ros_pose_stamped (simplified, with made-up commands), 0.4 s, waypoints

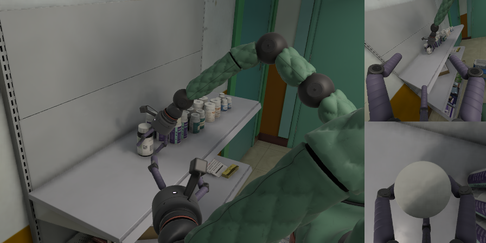R 731 -318 45, 57 3 -82, 46 -84 29, 88. L 493 198 270, 36 -93 -7, -93 -37 7, 102. Camera 346 737 656, 21 -89 -42, -97 -24 3
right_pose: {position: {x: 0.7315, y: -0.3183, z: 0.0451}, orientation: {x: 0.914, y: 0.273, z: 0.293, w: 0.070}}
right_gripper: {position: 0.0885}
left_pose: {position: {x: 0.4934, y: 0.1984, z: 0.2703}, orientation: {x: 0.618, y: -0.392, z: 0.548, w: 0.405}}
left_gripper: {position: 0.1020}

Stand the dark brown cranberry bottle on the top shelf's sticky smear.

right_pose: {position: {x: 0.7316, y: -0.3175, z: 0.0495}, orientation: {x: 0.914, y: 0.273, z: 0.293, w: 0.070}}
right_gripper: {position: 0.0619}
left_pose: {position: {x: 0.4936, y: 0.1982, z: 0.2703}, orientation: {x: 0.618, y: -0.392, z: 0.549, w: 0.405}}
